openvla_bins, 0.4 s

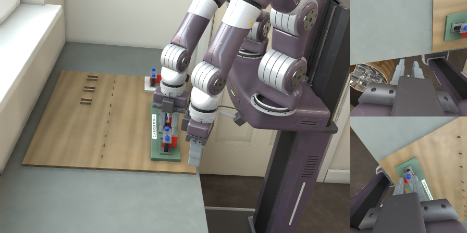R -20 34 1197, -10 85 52, -97 -20 14, 24. L 53 103 1027, -11 85 52, 29 -47 83, 24. Base. Camera 759, 11 -85 -52

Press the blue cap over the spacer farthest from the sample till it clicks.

128 130 128 128 128 128 65 128 128 128 128 128 128 65 128 128 128
